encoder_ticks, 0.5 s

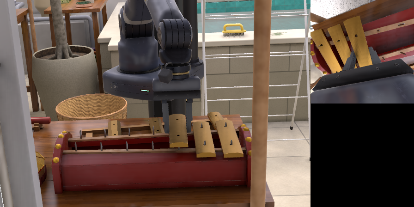R joints -39 60 48 -2 63 13, 572 400 121, 15 7 -99, 45 -89 0, 41. Torso joints 472. Base. Camera 1581 895 585, -83 -45 -34, -47 88 -5
1608,2734,2589,2021,2762,2196,41,472,0,0,2048

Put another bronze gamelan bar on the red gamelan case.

1607,2742,2597,2020,2747,2197,22,473,0,0,2048
